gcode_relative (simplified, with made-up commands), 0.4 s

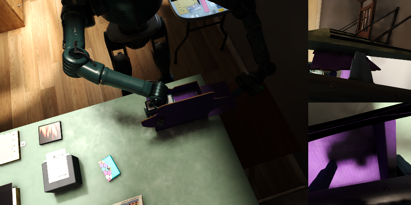R 513 -11 316, 0 2 -100, -1 -100 -2, 99. L 524 318 283, 32 -92 -21, 95 33 0, 0. Base. Camera 854 -88 1259, -39 6 -92, 28 96 -6

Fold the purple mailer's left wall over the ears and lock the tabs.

T1 G91 G1 X0.0 Y0.0 Z0.0 A0.0 B0.0 C0.0 S99.9
T2 G91 G1 X-0.8 Y-48.1 Z19.7 A1.7 B-1.3 C-0.6 S0.3
